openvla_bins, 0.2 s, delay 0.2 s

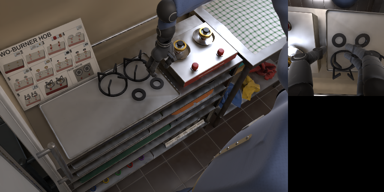R 78 -133 1394, -4 53 85, -82 46 -33, 54, tips 0 -39 177, 15 37 178, -15 37 178. Base. Camera 1229, 4 -53 -85

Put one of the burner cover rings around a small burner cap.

126 137 135 128 128 128 91 128 128 128 128 128 128 128 128 128 128 128 128
